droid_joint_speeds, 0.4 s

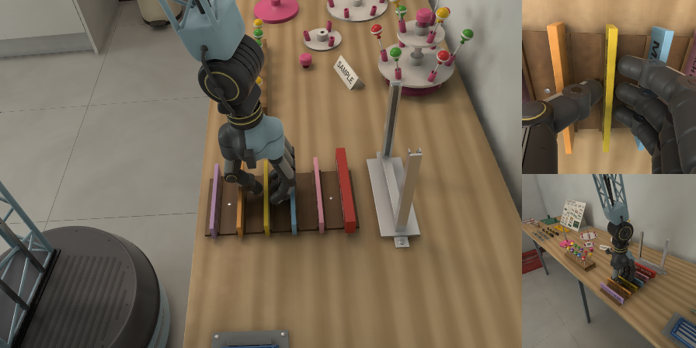R joints -3 59 -3 106 16 11 -19, 698 14 43, 9 1 -100, 99 10 9, 13, tips 0 -19 176, 30 17 178, 0 18 178, -30 17 178. Torso joints 688. Camera 822 -573 762, -14 64 -75, 99 10 -10

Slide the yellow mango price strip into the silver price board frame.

[0.00, 0.01, 0.00, -0.01, 0.00, 0.00, 0.00, 0.91, 0.000, 0.000, 0.000, 0.000, 0.000, 0.000, 0.000, 0.000, 0.000, 0.000, 0.000, 0.000, 0.000]
